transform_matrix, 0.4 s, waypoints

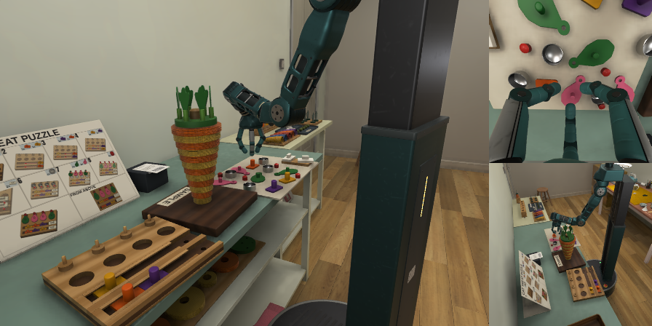R 476 -92 861, 0 1 -100, 21 98 1, 37, tips 0 -27 152, 23 13 153, -23 13 152. Base. Camera -354 741 1185, 69 -66 -30, -70 -72 -3
matrix: -0.978 0.207 -0.004 0.476 0.207 0.978 0.009 -0.092 0.006 0.008 -1.000 0.861; gripper: 0.037; thumb: 0.000 -0.027 0.152; index: 0.023 0.013 0.153; middle: -0.023 0.013 0.152
base: 0.000 0.000 0.000

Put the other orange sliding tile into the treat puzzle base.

matrix: -0.833 0.553 0.001 0.523 0.553 0.833 0.007 -0.140 0.003 0.007 -1.000 0.835; thumb: 0.000 -0.028 0.152; index: 0.023 0.013 0.152
